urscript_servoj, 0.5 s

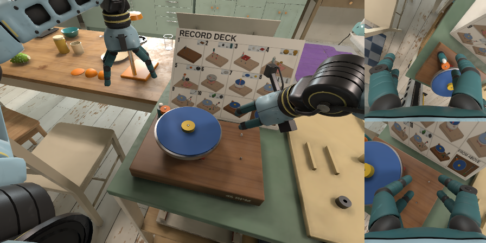R joints 119 28 -110 106 -87 48 -53, 510 26 158, 41 40 -82, 70 -72 0, 49, tips 18 -33 131, 19 33 131, -19 33 131, -19 -33 131. L joints 128 65 -111 90 -75 104 -21, 469 380 211, 0 0 -100, 71 -71 0, 112, tips 19 66 131, 19 -66 131, -19 -66 131, -19 66 131. Torso joints 648. Base. Camera 126 38 490, 62 31 -72, 45 -89 0
servoj([2.0748, 0.4860, -1.9214, 1.8559, -1.5256, 0.8362, -0.9245]) # right
rq_move(142) # right
set_thumb([0.018, -0.033, 0.131]) # right
set_index([0.019, 0.033, 0.131]) # right
set_middle([-0.019, 0.033, 0.131]) # right
set_ring([-0.019, -0.033, 0.131]) # right
servoj([2.2313, 1.1336, -1.9397, 1.5699, -1.3021, 1.8085, -0.3712]) # left
rq_move(0) # left
set_thumb([0.019, 0.066, 0.131]) # left
set_index([0.019, -0.066, 0.131]) # left
set_middle([-0.019, -0.066, 0.131]) # left
set_ring([-0.019, 0.066, 0.131]) # left
set_torso([0.648])
set_base([0.000, 0.000, 0.0000])

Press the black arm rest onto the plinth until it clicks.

servoj([2.1154, 0.8111, -2.0748, 1.8926, -1.7052, 0.8281, -0.8133]) # right
rq_move(141) # right
set_index([0.019, 0.034, 0.131]) # right
servoj([2.2311, 1.1335, -1.9400, 1.5696, -1.3032, 1.8082, -0.3717]) # left
set_index([0.019, -0.067, 0.131]) # left
set_middle([-0.019, -0.065, 0.131]) # left
set_base([0.000, 0.000, -0.0003])
